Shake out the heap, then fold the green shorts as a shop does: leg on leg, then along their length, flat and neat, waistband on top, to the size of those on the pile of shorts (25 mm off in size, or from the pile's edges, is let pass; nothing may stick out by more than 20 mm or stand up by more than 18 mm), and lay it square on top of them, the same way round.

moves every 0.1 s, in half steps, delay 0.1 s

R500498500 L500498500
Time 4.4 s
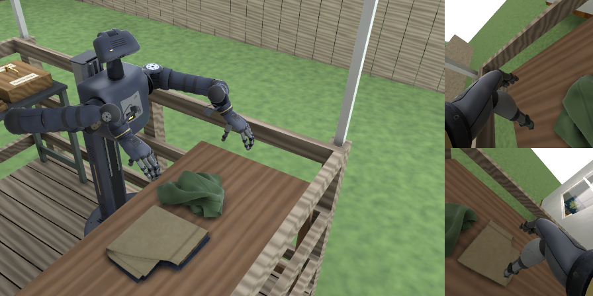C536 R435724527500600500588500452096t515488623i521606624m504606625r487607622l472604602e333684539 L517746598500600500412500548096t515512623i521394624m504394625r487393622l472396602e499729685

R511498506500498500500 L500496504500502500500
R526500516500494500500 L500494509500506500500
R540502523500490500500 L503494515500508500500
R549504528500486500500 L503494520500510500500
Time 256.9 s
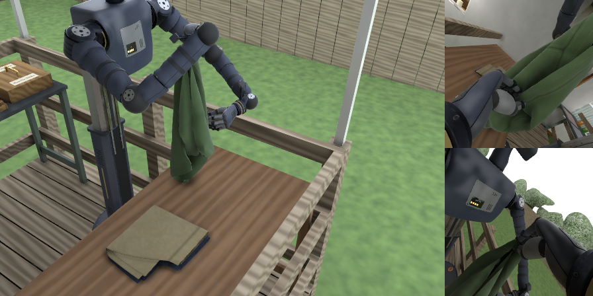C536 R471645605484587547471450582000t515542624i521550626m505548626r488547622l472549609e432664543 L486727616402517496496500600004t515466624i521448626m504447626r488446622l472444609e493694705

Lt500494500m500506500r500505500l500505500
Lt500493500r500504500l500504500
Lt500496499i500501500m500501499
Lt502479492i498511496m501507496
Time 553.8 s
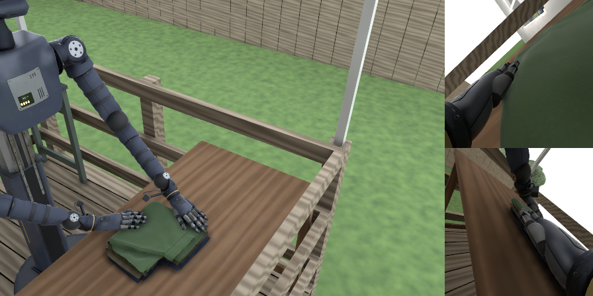C536 R408808532543590512585456527026t556604574i527640599m504649606r483641601l459621588e302735499 L469809536526592472437538568030t555396575i527356596m504347603r483355597l460376584e395729610

R498484495i499500500m500495506r500499502l501501499 Li498516515m500504504
R499482493500502504500i500502499m500497503r500500501l501502497 Lt497499500
R498482490500504504500i500502498m500496503r500504497 Lt497499500
R494482486501506503500i500503498m500499501r500505495l500501498 Lt497499500i498517515
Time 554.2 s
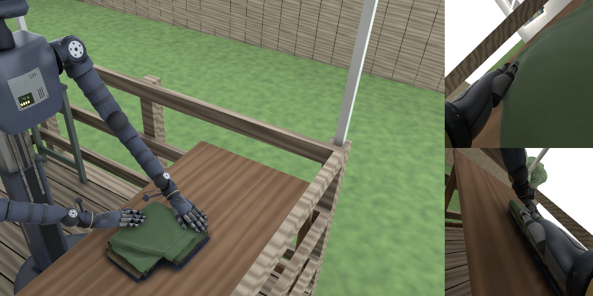C536 R406804530540591511587458525024t556604574i527642599m505645611r483641602l460622586e302732491 L469809536526592472437538568029t553396574i527356596m504347603r483355597l460376584e395729610

R490482481501506503500i500502498m500504496 Lt497499500m500504503
R487484477499506502500m499506494
R487486473499508502500i500501498 Li498517514m500503503
R492488473500512504500i500501498m500505494
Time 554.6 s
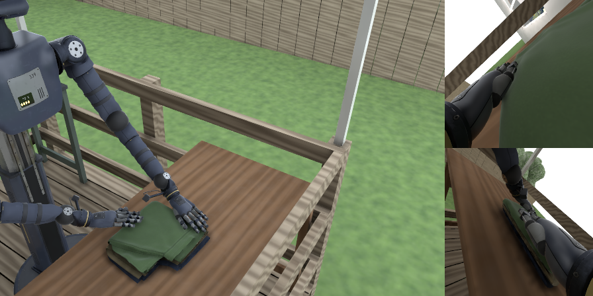C536 R403800525540591509589459521026t556604574i527642600m504650606r483645598l460622585e298730486 L469809536526592472437538568028t550395574i527356596m504348602r483355597l460376584e395729610

R501486469500514504500
R508486463500514504500i500502497 L497532505i498517515
R515488463500516504500 Lt500500501m500503503
R524492467500518504500e516494490 Li498517516m500502503
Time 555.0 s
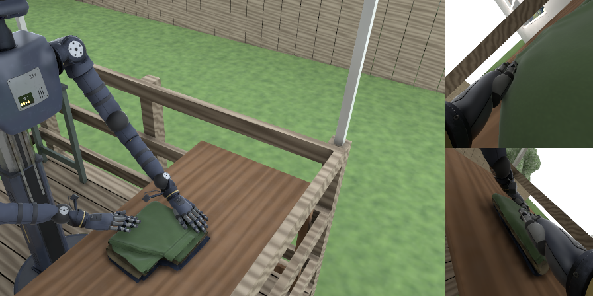C536 R403797518538592504592462511028t556604574i526641600m505653602r483645597l460622585e298728482 L469809536526593472437538568028t550395574i527356596m504347602r483355597l460376584e395728610

R533492472500518504500
R542494475498516504500 Lt500501500m501502503
R550496474500516504500 Lt501501500
R556496471500516504500 Li498518517m501503503
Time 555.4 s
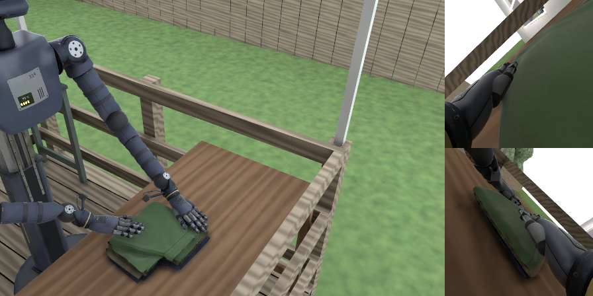C536 R411796512536593500593464499028t556604574i526641600m505653602r483645597l460622585e304728482 L469809536526593472437538568029t550395574i527356596m504346602r483355597l460376584e394728610

R558498467499516506500
R555498472500516504500
R551498475500514504500 Li498519516
R550502477500512504500
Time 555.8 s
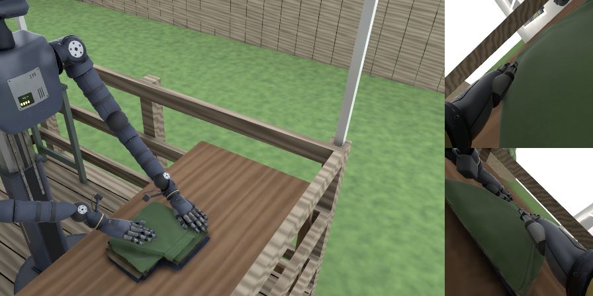C536 R422795506532595496594468488028t556604574i526641600m505653602r483645597l460622585e315727484 L469809536526592472437538568029t551395574i527356597m505347602r483355597l460376584e394728610

R552506482501510503500 Lm500502502
R549510487501508503500e549494519
R546510490501506503500
R538510493501506503500
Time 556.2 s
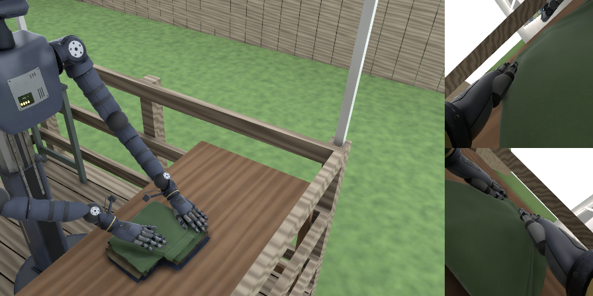C536 R432797503530595494593470482028t556604574i526641600m505653602r483645597l460622585e325726488 L469809536526592472437538568029t551395574i527356596m505347602r483355597l460376584e394728610

R530512495499506502500
R522514496499504502500
R514516498 Li497519516m499501502
R510516498
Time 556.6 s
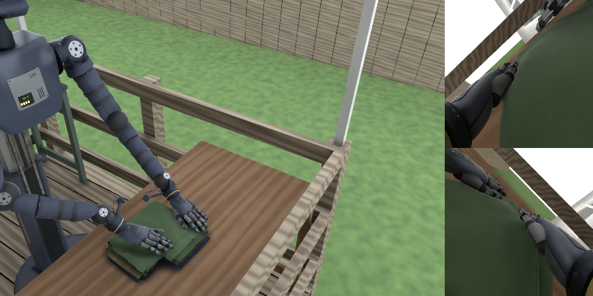C536 R437800502529596493593471479028t556604574i526641600m505653602r483645597l460622585e330726493 L469809536526592472437538568029t551395574i527356596m505347602r483355597l460376584e394728610

R508516497 Lm499502501
R508516497 Li497519517m500501501
R508516497 Lm500502501
R505516498
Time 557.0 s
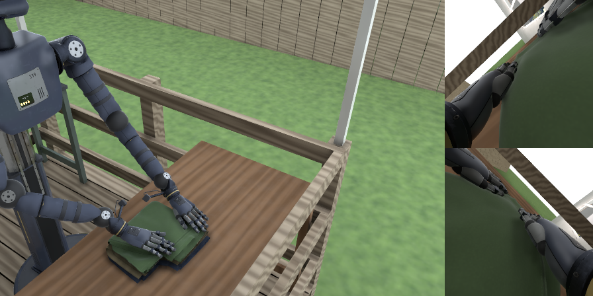C536 R438803502529596493593471479028t556604574i526641600m505653602r483645597l460622585e333726496 L469809536526593472437538568029t551395574i527356596m504347602r483355597l460376584e394728610

R504514500
R503510499
hold
Ri501503496 Lm500501502
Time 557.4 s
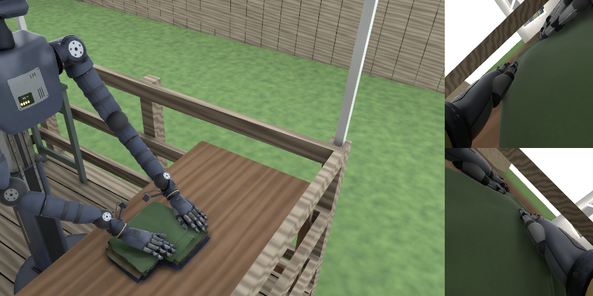C536 R438805502529595493593470479028t556604574i526641600m505653602r483645597l460622585e333726498 L469809536526592472437538568029t551395574i527356596m504347602r483355597l460376584e394728610

Ri501503495
Ri501504494
Ri501504494
Ri501504493
R508504497i501502496 Li497520518m501501501
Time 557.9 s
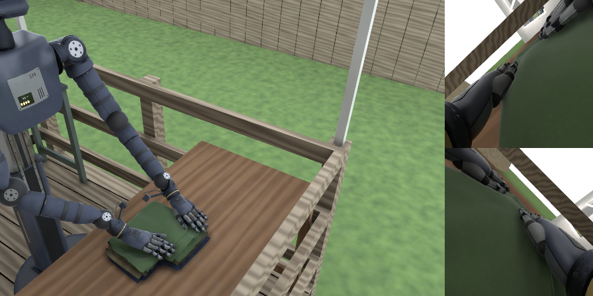C536 R438805502529595493593470479029t556604574i527644597m505653602r483645597l460622585e333726498 L469809536526592472437538568029t551395574i527356596m504347602r483355597l460376584e394728610

R509506496i500501498
Rm499500500
R504502497
Ri500501498
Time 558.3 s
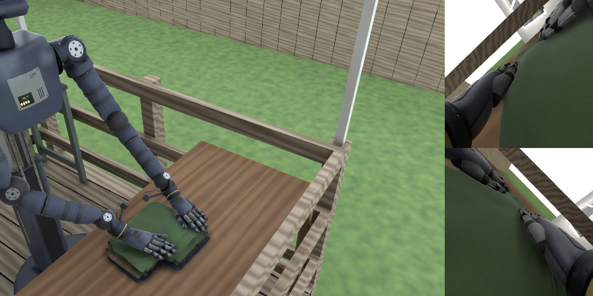C536 R438805502529595493593470479029t556604574i527643598m504654601r483645597l460622585e334726498 L469809536526592472437538568029t551395574i527356597m504347602r483355597l460376584e394728610

Li497521517
R503504499i500502497m500500501 L498530504
R503506499i500503495 L498528504
R503508499i500503495 L497526505
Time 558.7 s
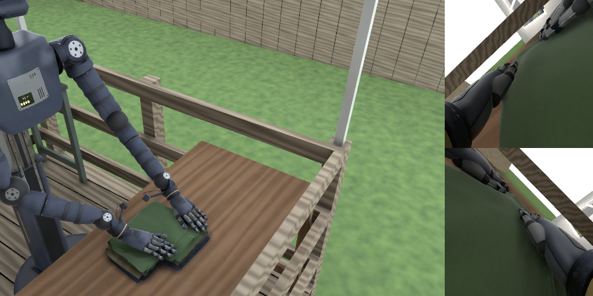C536 R438806502529595493593470479029t556604574i527643598m504655601r483645597l460622585e334726499 L469809536526593472437538568028t551395574i526357597m505347602r483355597l460376584e395728610

Ri500502495m499500500 L497524505t500500499
Ri500503494m500500499
R503506499i500503493 L500524504
Ri500500499 Li498519515
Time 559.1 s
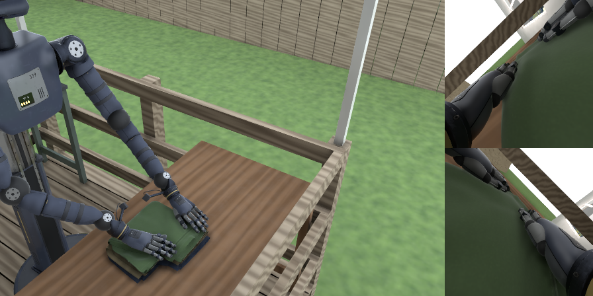C536 R438806502529595493593470479031t556604574i527646592m504655601r483645597l460622585e334726499 L469808536525593473437537568028t551395573i526358598m505347603r483355597l460376584e396728612

R503506499i500498503r499499501 L500522504i498518515
R504506497m500500499 Lm500499500
R506506497i500498504m500500498 L499522506t501500501i498516514
R506506497i500498504m500500498 L497520505
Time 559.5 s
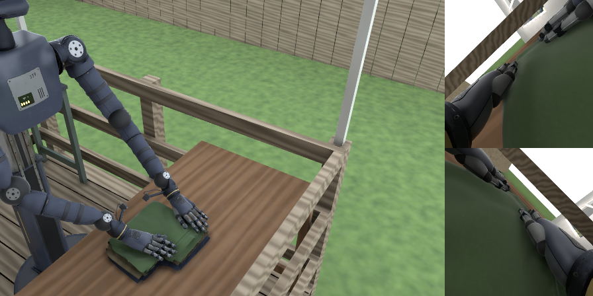C536 R438807502530595493593469479030t556604574i527645594m504655601r483645597l460622585e334726500 L469808536525593473436537568028t551395573i526358599m505346602r483355597l460376584e397727612

R509506496m500500498 Lt500500501
R509508496m500501497r499499501 L500520504i499515513m500500499
R509508496m500502495 Lt499500500m500499499
R509508496m500503494 L500520504t502500500m500500499
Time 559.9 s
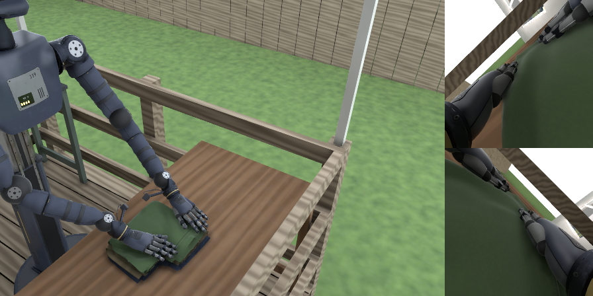C536 R440807501530595493593469479030t556604574i527644596m504655600r482645597l460622585e336726501 L469808536525593474436536568028t551395574i526358599m505346601r483355597l460376584e398727613

R509508496i499499502m500503493 Li499514512m500501500
R509508496m500503493 L500518504t503501500m500501501
R509508496m500502494 Lt503501500i499513512
R509508496i499499501m500499501 Lt502501500
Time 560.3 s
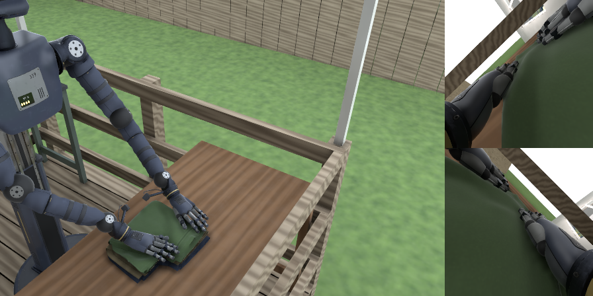C536 R441807501530595493593469479032t556604574i527645595m504658593r482645597l460622585e337725502 L469808536525593474436536568029t554396574i526359599m505346602r483355597l460376584e398726613

R509508496t500500501m500493510r500498501 Li499512511
R509510496m500495509 Li499512511
R509510496i499496503m500495507r500498502 L501518503
R507510495502502505500t498500501i499496504m500497505 Li499511510
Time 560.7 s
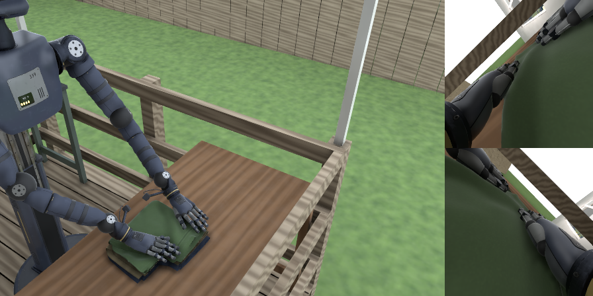C536 R442807500531595493593468479031t556604574i527645595m505656599r482645596l460622585e339725503 L469808536525593474436536568029t556396574i526358599m505346602r483355597l460376584e399726613

R509510496t499500500i499496504m500496505
R507512495r501499502
Rm499496505 Li500510510
Rt501500500i499497504m499496505 Li500510509
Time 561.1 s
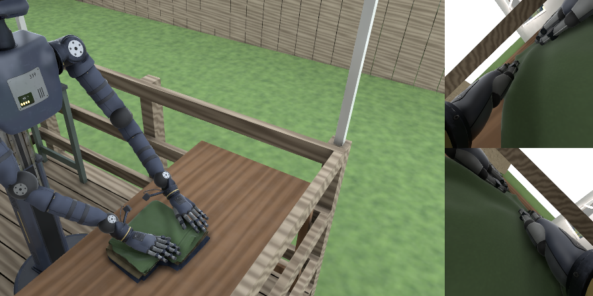C536 R442807500531595493592468479030t555604574i527644596m505655600r482645597l460622585e340724504 L469808536524593474436535568029t556396574i527358598m505346602r483355597l460376584e399726613

Rm499495506
hold
Rm499495506 Li499510509
Rt501499500m499495506
Rt501500500m499494506 Li499509509
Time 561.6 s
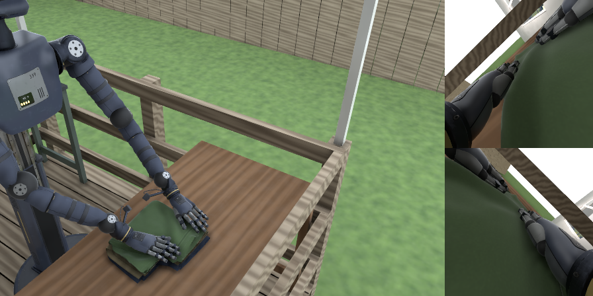C536 R443807500532595492592468479030t556604574i527643597m505655601r482645598l460622585e339724504 L469808536524594474436535568030t556396574i527357597m505346602r483355597l460376584e399726613

Rt499500500m499494506
R505510496t499500500m499494506 L501512503
R505506496t499500500 L502508501
R505502496 L503504499
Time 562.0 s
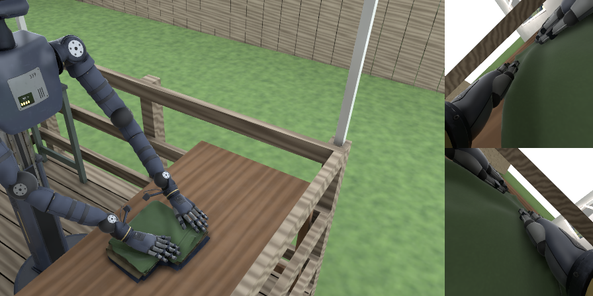C536 R443807500531595493592468479029t555604574i527643598m505653602r482644598l460622585e339724503 L469808536524594475436535568030t556396574i527357598m505346602r483355597l460376584e400726614

R505498496m498495506 L502500501
R506494497r500500499 L502496501i500507507
R505492498i499499501 L502494501
R503488499i499500500r500501499 L502490501i500504504
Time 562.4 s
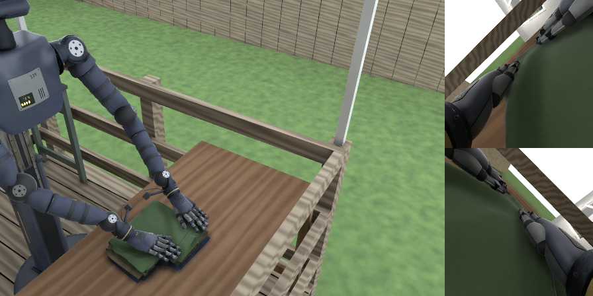C536 R444805499529595493593470479027t555604574i526641599m504651605r483644598l460622585e339724500 L469806536523594476435534569028t556396574i527361601m505346602r483355597l460376584e403724617

R501484498i500501499m499499501 L502486501i500503503
R501480498i501502498m499500500 L501484503i500501501
R502480501i501502498m500502498 L500482500i500499499
R502478501m501503496e498494478 L500478500i500496496
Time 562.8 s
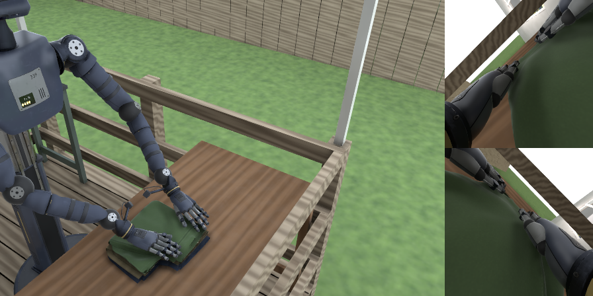C536 R444802499528596493593471478028t555604574i526643598m503650606r483645598l460622585e338723497 L469803536523595477435533569027t556396574i527363604m505346602r483355597l460376584e407721620

R499478502m501503496 L498478499i500494494
R496478500 L499478502
R496478500 L498478504i500497497
R492478498 L495478504
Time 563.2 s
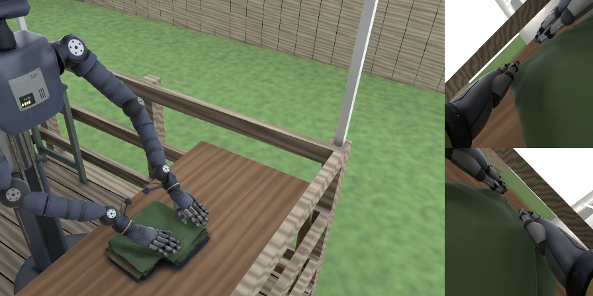C536 R443797499528596493593471478029t555604574i527643597m504653602r483645598l460622585e336723492 L469799536523595477435532569030t556396574i527357597m505346602r483355597l460376584e410718624

R491478500 L495478506
R489480499 L494478508i500499498
R487480500 L493480510
R481482497499500497500 L491480513498500499500i500499499
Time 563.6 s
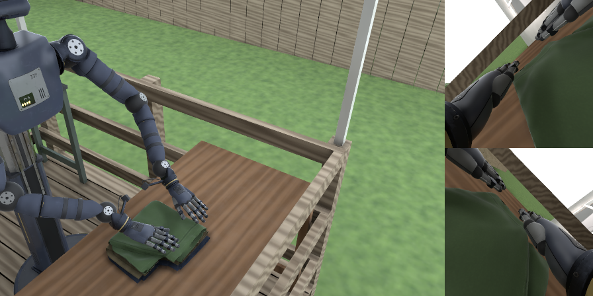C536 R441793499528596493593471478029t555604574i527643597m504653602r483645598l460622585e332723488 L467794538523595477435532569030t556396574i527356596m505346602r483355597l460376584e412715629

R475482496498500495500 L489480517497500496500i500501501
R467482494498502495500 L484482521496500495500e491500534
R461482493498502495500 L481482528i500501501e489498539
R455484492498502495500 L477482531496500498500e482500543
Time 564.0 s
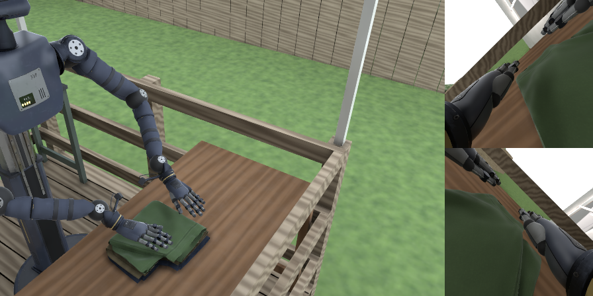C536 R434789498532594491592467478029t555604574i527643597m504653602r483645598l460622585e323725484 L464791543525593475436536568030t556396574i527357597m505346602r483355597l460376584e411715637

R450484492500502496500 L476484533495500497500e478500543
R444484491500500496500 L474484536496498495500e476500546
R442484490498500495500 L472484540e473500547
R439488491498502495500 L470486541496500498500e471498546
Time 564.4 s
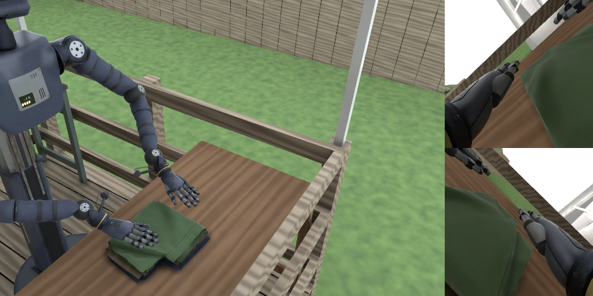C536 R422786496536593491590463478029t555604574i527643597m504653602r483645598l460622585e310726480 L459787550527592472436539566030t556396574i527356597m505346602r483355597l460376584e406714647

R439488491498502495500 L471488539496500495500
R441490492498500495500 L471490539
R446492492498500495500e445496489 L472490537496500498500
R449494494498502495500e450496492 L475490534496500495500
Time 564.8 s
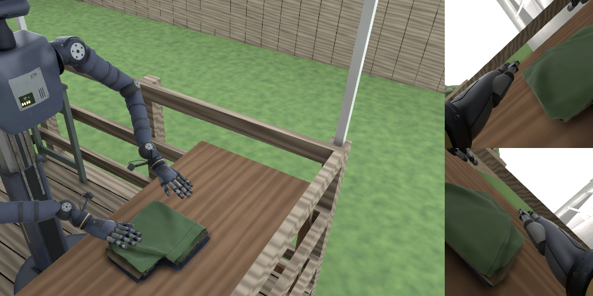C536 R410784494540591489588459477029t555604574i527643597m504653602r483645598l460622585e297726478 L453785559530591470437542565030t556396574i527356597m505346602r483355597l460376584e399713656

R451494495500502496500e452496497 L474494532
R454494494500502496500 L477496531496498498500
R455496495498502495500 L478496529496498498500
R456496497498502495500 L474496527497500496500
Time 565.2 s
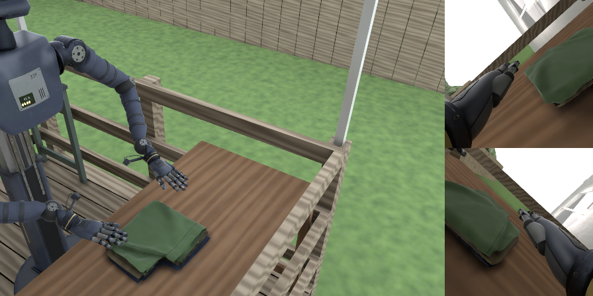C536 R399783493543590488586455476029t555604574i527643597m504653602r483645598l460622585e286725478 L447784566532589468438545564030t556396574i527356597m505346602r483355597l460376584e392713663

R459496497497502496500 L476494528497500496500
R461498498497502496500 L476496528497500496500e470496523
R462496496498502495500 L479496527497500496500e474496520
R462496496 L478496525496500498500e472496519
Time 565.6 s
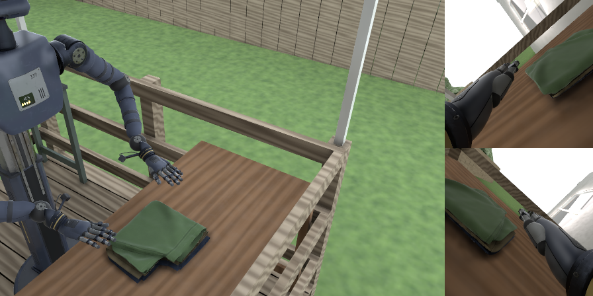C536 R391783492546588486584452476029t555604574i527643597m504653602r483645598l460622585e277723479 L442783572535587466439549563030t556396574i527356597m505346602r483355597l460376584e385712668

R463496497500500496500 L479496523496498498500e473496517
R465498498498502495500 L481496524497498496500e476496517
R467498499 L480496521497500496500e478494516
R469498499499502497500 L481498519496500498500e484492514
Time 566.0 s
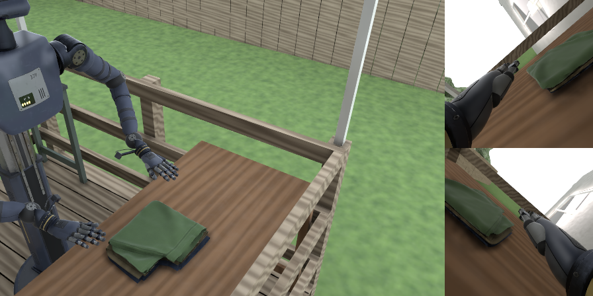C536 R383782491548586485583449475029t555604574i527643597m504653602r483645598l460622585e269721480 L438783577537586464440551561030t556396574i527356597m505346602r483355597l460376584e380711672

R470498498500502496500 L483498520e486492513
R471498499 L485498519499500497500e489492512
R473498500497500496500 L484498519497500496500
R476498499 L485498517
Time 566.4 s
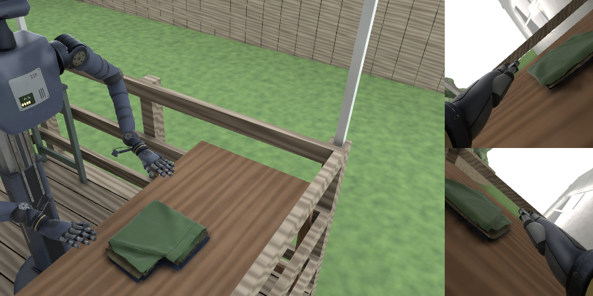C536 R377782491551585484581447475029t555604574i527643597m504653602r483645598l460622585e264719481 L434783581538584462441554560030t556396574i527356597m505346602r483355597l460376584e378709675

R478498500499502497500 L485498515498500499500
R480496499 L486498513498500499500
R479498501499500497500 L487498511
R482498500499500497500 L490498511499500497500
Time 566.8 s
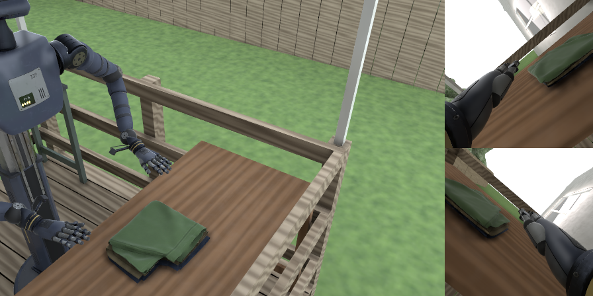C536 R372782491552584483580445475029t555604574i527643597m504653602r483645598l460622585e260717481 L431782584539584461441555559030t556396574i527356597m505346602r483355597l460376584e377707677

R484500501 L490498511
R488498501 L494498508
R496498500
hold
